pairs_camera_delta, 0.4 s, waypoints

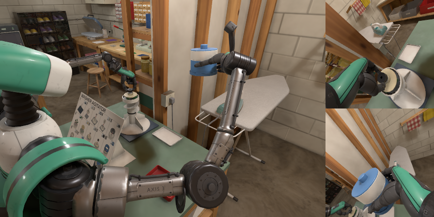R 172 -177 737, -60 -4 80, 76 -31 56, 91, tips 15 -11 123, 20 95 126, 3 95 126, -13 93 122, -28 94 107. L -196 -115 1135, -1 86 51, -95 15 -28, 14, tips 14 -28 124, 14 -70 126, 7 -44 67, -10 -40 60, -21 -39 54. Base. Camera 738, 0 -87 -50

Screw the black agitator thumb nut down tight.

R: position x=+0 y=+0 z=-2 rotation rx=+0.0 ry=+0.3 rz=-0.3 grip=-14 thumb thumb_x=+1 thumb_y=+35 thumb_z=+4 index index_x=+0 index_y=-20 index_z=+1 middle middle_x=+1 middle_y=-12 middle_z=-1 ring ring_x=+0 ring_y=-3 ring_z=+0 little little_x=+0 little_y=+1 little_z=+0 | L: position x=+1 y=+0 z=-1 rotation rx=-1.0 ry=+40.1 rz=+23.2 grip=-14 thumb thumb_x=+2 thumb_y=-11 thumb_z=-3 index index_x=+3 index_y=+18 index_z=-4 middle middle_x=+0 middle_y=+0 middle_z=-3 ring ring_x=+0 ring_y=-1 ring_z=-3 little little_x=+0 little_y=-1 little_z=-2 | base forward=+0 left=+0 turn_left=+0.1
